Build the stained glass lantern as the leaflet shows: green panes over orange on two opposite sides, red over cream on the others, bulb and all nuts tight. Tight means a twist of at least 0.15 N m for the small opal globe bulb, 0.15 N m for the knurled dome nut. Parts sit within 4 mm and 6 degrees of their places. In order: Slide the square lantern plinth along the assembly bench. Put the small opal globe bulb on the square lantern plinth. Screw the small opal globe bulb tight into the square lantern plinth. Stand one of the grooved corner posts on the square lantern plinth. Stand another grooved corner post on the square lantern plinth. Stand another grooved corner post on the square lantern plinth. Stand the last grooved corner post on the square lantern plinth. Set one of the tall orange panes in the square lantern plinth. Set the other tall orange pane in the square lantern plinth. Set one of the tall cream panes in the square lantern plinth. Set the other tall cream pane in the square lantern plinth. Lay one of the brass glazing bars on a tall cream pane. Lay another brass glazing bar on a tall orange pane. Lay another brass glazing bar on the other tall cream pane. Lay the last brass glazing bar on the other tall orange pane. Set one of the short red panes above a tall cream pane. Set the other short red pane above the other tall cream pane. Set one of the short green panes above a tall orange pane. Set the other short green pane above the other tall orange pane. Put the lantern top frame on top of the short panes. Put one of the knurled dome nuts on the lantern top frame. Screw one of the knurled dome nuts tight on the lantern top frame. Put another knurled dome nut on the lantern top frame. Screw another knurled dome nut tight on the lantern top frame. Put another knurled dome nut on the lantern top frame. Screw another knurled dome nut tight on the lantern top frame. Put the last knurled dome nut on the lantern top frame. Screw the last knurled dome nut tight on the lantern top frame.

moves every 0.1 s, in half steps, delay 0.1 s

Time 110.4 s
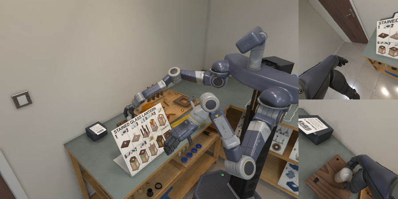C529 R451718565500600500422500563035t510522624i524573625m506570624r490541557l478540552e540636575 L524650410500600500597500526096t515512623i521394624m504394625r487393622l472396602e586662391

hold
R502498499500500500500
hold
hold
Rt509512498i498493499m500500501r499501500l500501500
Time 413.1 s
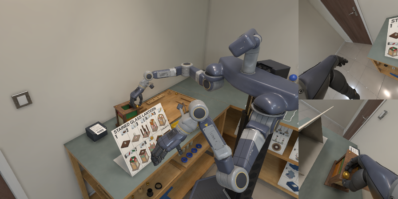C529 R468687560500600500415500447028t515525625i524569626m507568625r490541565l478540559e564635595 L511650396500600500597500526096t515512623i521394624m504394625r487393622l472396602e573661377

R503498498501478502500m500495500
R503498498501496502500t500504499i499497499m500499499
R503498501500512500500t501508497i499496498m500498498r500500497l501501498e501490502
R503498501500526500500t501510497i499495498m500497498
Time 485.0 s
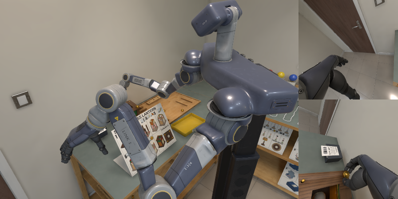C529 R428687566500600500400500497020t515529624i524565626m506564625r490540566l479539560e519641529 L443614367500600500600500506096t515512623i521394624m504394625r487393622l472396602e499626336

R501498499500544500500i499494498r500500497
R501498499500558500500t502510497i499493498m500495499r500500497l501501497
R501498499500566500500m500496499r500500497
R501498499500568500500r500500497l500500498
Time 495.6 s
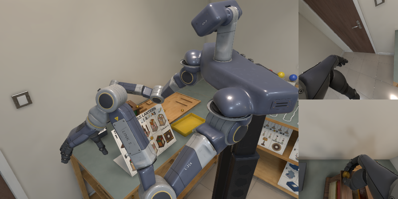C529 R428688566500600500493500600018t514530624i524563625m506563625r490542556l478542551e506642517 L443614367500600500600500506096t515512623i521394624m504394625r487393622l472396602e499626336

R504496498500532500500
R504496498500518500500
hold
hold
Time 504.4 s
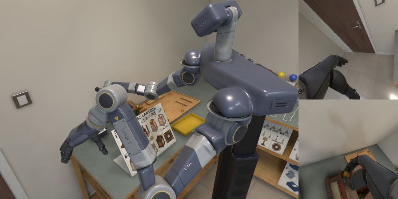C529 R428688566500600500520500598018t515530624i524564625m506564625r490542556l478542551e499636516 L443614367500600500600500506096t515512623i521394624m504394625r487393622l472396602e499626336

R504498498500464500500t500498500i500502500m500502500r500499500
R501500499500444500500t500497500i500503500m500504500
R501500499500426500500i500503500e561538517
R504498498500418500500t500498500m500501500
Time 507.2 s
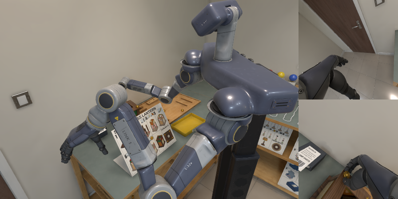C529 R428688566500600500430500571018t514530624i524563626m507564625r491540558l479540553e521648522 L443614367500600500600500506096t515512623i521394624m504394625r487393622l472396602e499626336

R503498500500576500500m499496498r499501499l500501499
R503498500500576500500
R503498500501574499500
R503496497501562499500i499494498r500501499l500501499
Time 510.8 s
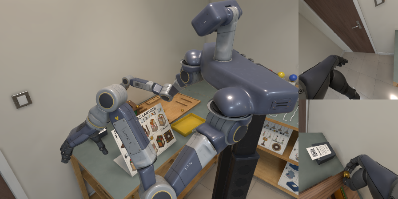C529 R428688566500600500407500536018t515530624i524564625m506563625r490540561l479539555e523646527 L443614367500600500600500506096t515512623i521394624m504394625r487393622l472396602e499626336

R501496499500564500500t502510498m500497499r500501497l500501498
R501496499500566500500l500501498
R501498499501568499500t502510497
R501498499501570499500t502511497i499494498m500496498r499501498l500501499e457484490
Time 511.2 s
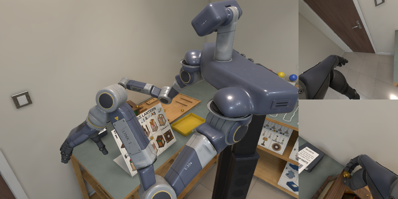C529 R428688566500600500435500576018t515530624i524563625m506563625r491541558l479540552e521648522 L443614367500600500600500506096t515512623i521394624m504394625r487393622l472396602e499626336

R501498499500574500500
R501498499500576500500
R501496499500574500500t503511497r500502499l500501499
R501496499501562499500
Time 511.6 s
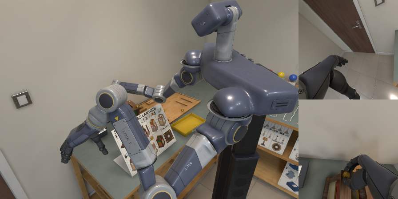C529 R428688566500600500478500597018t514530624i524563625m506563624r490542556l478541551e511644519 L443614367500600500600500506096t515512623i521394624m504394625r487393622l472396602e499626336

R504496498500548497500
R504496498499532499500
R504496498500518500500
R503496497500508500500t503508498i499496499m500497499
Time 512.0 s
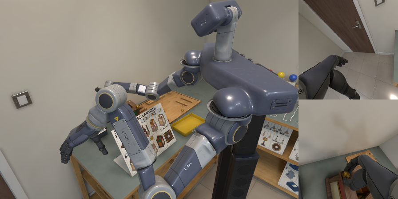C529 R428688566500600500516500599018t514530624i524563625m506563624r490543556l478542550e500637516 L442614367500600500600500506096t515512623i521394624m504394625r487393622l472396602e499626336

Rl500500501
hold
Ri499495499r500500501
Rt502506499i499496499m500498500
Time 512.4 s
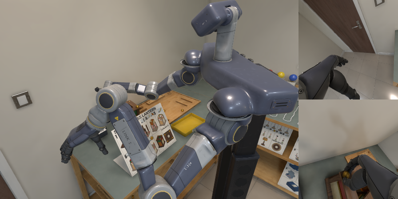C529 R428688566500600500518500598018t515530624i524563625m506563625r490543556l478542551e499636516 L443614367500600500600500506096t515512623i521394624m504394625r487393622l472396602e499626336

R503496500500496500500t501502500i500499500m500499500r500500499
R503496500500490500500t500499500i500501500m500501500r500500499
R503498500500480500500t500498500i500502500m500502500
R504498498500464500500t500497500i500504500m500504500
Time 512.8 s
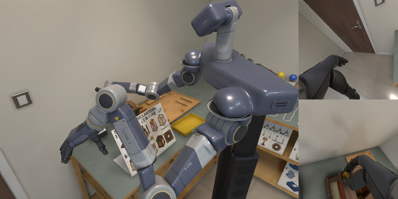C529 R428688566500600500513500599021t515528625i524564626m506564625r490543556l478542551e500636516 L443614367500600500600500506096t515512623i521394624m504394625r487393622l472396602e499626336

R504500498500442500500e554538518
R504500498500426500500m500501500
R504500498500418500500r500500501
R503498497499416501500m500501500r500498504l501498503
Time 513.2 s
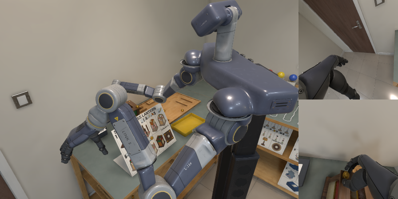C529 R428688566501600500474500597026t515526625i524568626m506567625r490543556l478542551e511644520 L443614367500600500600500506096t515512623i521394624m504394625r487393622l472396602e499626336

R501498499499418501500m500501500r500499503l501497504
R501498499500422503500r500498506l500499504e534500522
R501498499500426503500r500499504l500500502
R503498500500428500500r500500504l500500502
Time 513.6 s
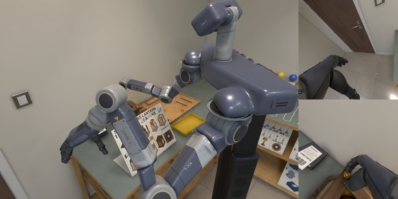C529 R428688566500600500418500558027t515526625i524568626m506568625r490541561l478540555e522648523 L443614367500600500600500506096t515512623i521394624m504394625r487393622l472396602e499626336

R503498500500430500500r500500502
R503496500499434501500r500500502l500500502
R503498500499442501500r500500502
R501498499500452500500t500505500i500495500m500496500r500499502l501499502
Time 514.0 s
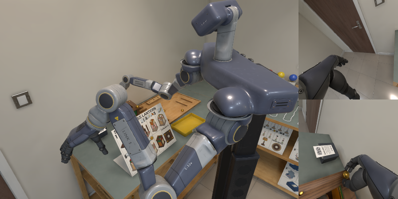C529 R428688566500600500401500510027t515526625i524568626m506568625r490541564l478540557e522643528 L443614367500600500600500506096t515512623i521394624m504394625r487393622l472396602e499626336

R503498497500468500500t500506500i500494500m500495500l501499502
R503496497500482500500
R503496497500494500500t500503499i499499499m500500499
R503498497500504500500t501507498i499497499m500499499r500500498l500501499
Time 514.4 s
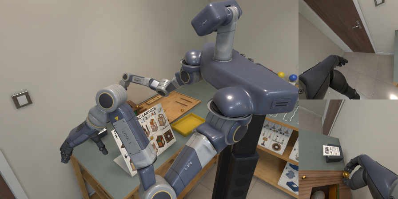C529 R428688566500600500401500489020t515529625i524564626m506564625r490540566l479539560e519639530 L443614367500600500600500506096t515512623i521394624m504394625r487393622l472396602e499626336

R503498497500514500500t501511496i499495498m500497498r500500497l501500497
R501498499500524500500r500500497l501500497
R501498499500538500500t502511497i499493498m500495499r500500497l501500497
R501496499501550501500r500500497
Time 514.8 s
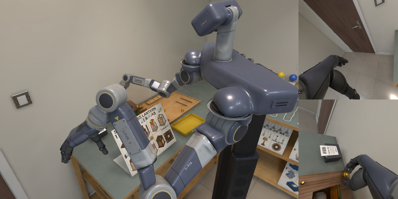C529 R428688566500600500400500499019t514530624i524564625m507564624r490540563l479539557e520641530 L443614367500600500600500506096t515512623i521394624m504394625r487393622l472396602e499626336

R501496499501558501500r500500497l500500498
R501496499500562500500r500500497l500500498
R501496499500564500500e497512486
R501496499500566500500r500501497l500501498
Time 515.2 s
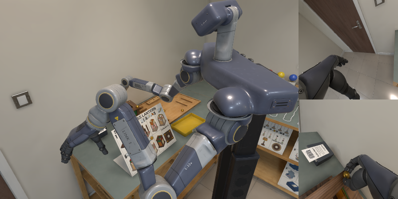C529 R428688566500600500408500540018t514530624i524563625m507563625r491540560l479539554e523646526 L443614367500600500600500506096t515512623i521394624m504394625r487393622l472396602e499626336

R503498497500568500500
R503498497500570500500
R501498499500574500500t503512497r499501499l500501499
R501498499500578500500
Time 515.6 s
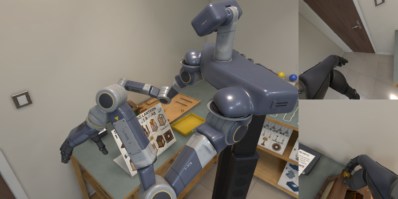C529 R428688566500600500446500584018t514530624i524563625m507563625r491541557l479540552e519648522 L443614367500600500600500506096t515512623i521394624m504394625r487393622l472396602e499626336

R501496499501578499500e436462489
R501496499501574499500r500502499l500501499
R503496500500562500500
R503496497499548499500
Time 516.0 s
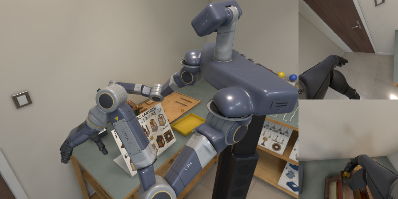C529 R428688566500600501493499600018t514530624i524563625m507563625r490542557l478541552e507641519 L443614367500600500600500506096t515512623i521394624m504394625r487393622l472396602e499626336

R503496497499532499500
R504496498500518500500
R504496498
hold
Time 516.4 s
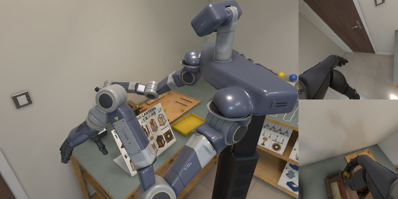C529 R428688566500600500519500598018t514530624i524563625m507563625r490543556l478542551e499635516 L442614367500600500600500506096t515512623i521394624m504394625r487393622l472396602e499626336

hold
R504496498500496500500t502506499i499497499m500498499
R504496498500492500500t499500500i500499500m500499500
R504498498500480500500t500499500i500501500m500502500
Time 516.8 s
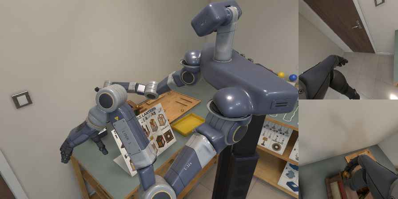C529 R428688566500600500519500598018t515530624i524563625m507563625r490543556l478542551e499635516 L443614367500600500600500506096t515512623i521394624m504394625r487393622l472396602e499626336

R501498499500466500500t500498500i500503500m500503500
R501498499500444500500t500497500i500504500m500504500
R504498498500424500500
R504500498499416501500e568536521
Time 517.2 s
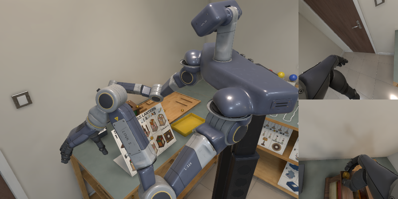C529 R427688566500600500492500600024t514527625i524566625m507566625r490543556l478542551e507641518 L443614367500600500600500506096t515512623i521394624m504394625r487393622l472396602e499626336

R503500497499414501500r500499502l500499502
R501498499500416500500r500499504l501498503
R501498499500420500500t501500500r500497505l501498506
R501498499499424501500r500499506l500499503
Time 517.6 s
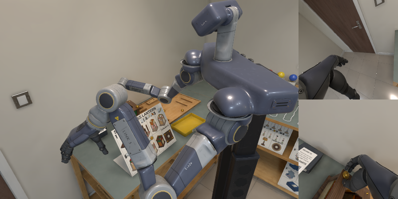C529 R428688566501600500428500570027t514525625i524568626m507568625r490542559l478540553e520648523 L443614367500600500600500506096t515512623i521394624m504394625r487393622l472396602e499626336

R503498500499426501500r500500504
R503498500499428501500m500501500r500501503l500500502
R501498499499434501500r500500502
R503498497499442501500
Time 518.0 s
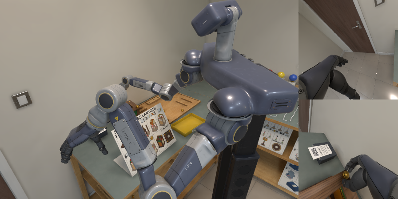C529 R428688566500600500402500521028t515525625i524568626m507568625r490541564l478540557e523645527 L443614367500600500600500506096t515512623i521394624m504394625r487393622l472396602e499626336

R503498497499452501500t500505500i500495500m500496500r500499502l501499502
R501498499500468500500t500506500i500494500m500495500
R503496497500482500500m500495500
R503496497500494500500t500502499i499499499m500500499
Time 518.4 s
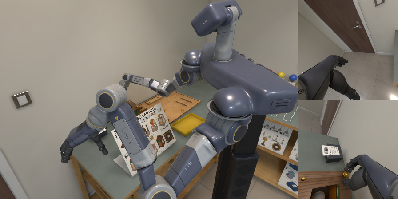C529 R427688566500600500400500491021t515529625i524564626m507565625r490540566l479539559e519639530 L443614367500600500600500506096t515512623i521394624m504394625r487393622l472396602e499626336

R504498498500504500500t501506498i499497499m500499499r500500498l500501499
R503498497500516500500t501510496i499495498m499497498r500500497l500500497e510506501
R503498497500524500500t501511497m499496499l501500497
R501496499501538501500i499494499r500500497l501500497
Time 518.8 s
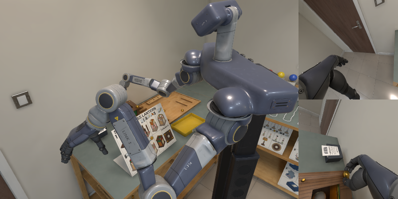C529 R428688566500600500400500494019t515530624i524564625m506564624r490540565l479539558e520640530 L443614367500600500600500506096t515512623i521394624m504394625r487393622l472396602e499626336

R501496499500550500500i499494499m500496499r500500497
R501496499500558500500r500500497l500500498
R501498499500562500500r500500497l500500498
R501498499500564500500
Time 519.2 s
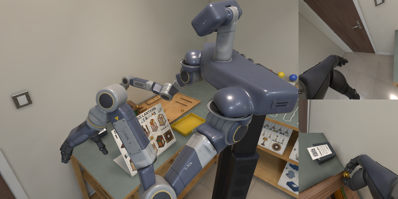C529 R428688566500600500406500535018t514530624i524563626m506563624r490540561l479539555e523645528 L443614367500600500600500506096t515512623i521394624m504394625r487393622l472396602e499626336

R503498497501564499500m500497499r500501497l500501498
R501496499501568499500
R501498499500572500500
R503498500500574500500t503510498r499501498l500501499
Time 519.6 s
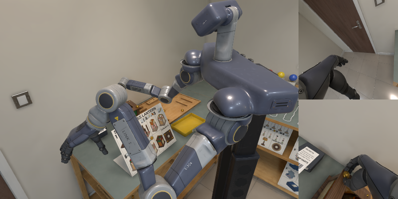C529 R428688566500600500435500576018t514530624i524563626m506563625r491541558l479540552e521648523 L443614367500600500600500506096t515512623i521394624m504394625r487393622l472396602e499626336

R503498500500578500500e446474490
R501498499501580499500
R503498500501576499500r500502499l500501499
R503498497500562500500
